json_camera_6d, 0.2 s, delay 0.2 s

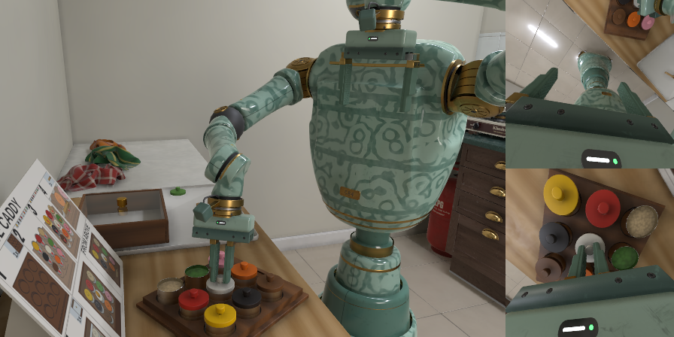R -62 207 765, -7 100 3, -98 -7 18, 14. L 218 -122 714, -2 96 28, -70 -22 68, 110. Base. Camera 1296, 2 -96 -27
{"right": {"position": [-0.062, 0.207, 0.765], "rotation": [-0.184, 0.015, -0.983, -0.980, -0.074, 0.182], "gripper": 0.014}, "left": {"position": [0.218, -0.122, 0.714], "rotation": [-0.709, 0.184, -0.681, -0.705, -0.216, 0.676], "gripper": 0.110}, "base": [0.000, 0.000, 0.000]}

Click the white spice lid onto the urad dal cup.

{"right": {"position": [-0.062, 0.202, 0.763], "rotation": [-0.184, 0.019, -0.983, -0.981, -0.073, 0.182], "gripper": 0.028}, "left": {"position": [0.217, -0.122, 0.714], "rotation": [-0.709, 0.184, -0.680, -0.705, -0.216, 0.676], "gripper": 0.110}, "base": [0.000, 0.000, 0.000]}
